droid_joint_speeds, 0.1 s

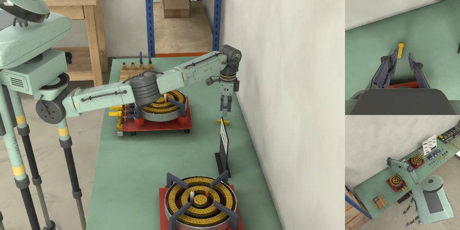R joints -10 107 -99 52 109 -94 47, 761 390 75, -1 0 -100, 24 -97 0, 30. Torso joints 619. Base. Camera 1183 -987 1005, -36 75 -56, 90 43 -1

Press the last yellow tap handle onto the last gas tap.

[-0.07, -0.16, -0.03, -0.13, -0.09, 0.09, 0.30, 0.75, 0.000, 0.000, 0.000, 0.00]
